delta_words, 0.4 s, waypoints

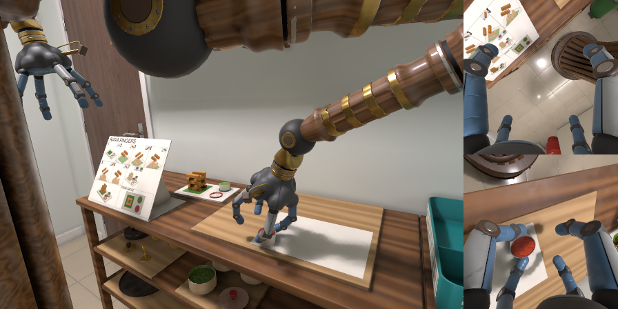R 54 353 638, -31 90 31, 8 -31 95, 80, tips 0 -49 179, 51 0 179, 0 50 179, -49 0 179. L -493 7 739, 18 98 4, 85 -13 -51, 195, tips 0 110 179, 110 0 179, 0 -110 179, -110 0 179. Camera 411, -1 23 97, 100 6 0

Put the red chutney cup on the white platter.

R down 5 tipaway 0 close 31t500514496i480500494m500480494r521500494 L near 1 tipaway 0
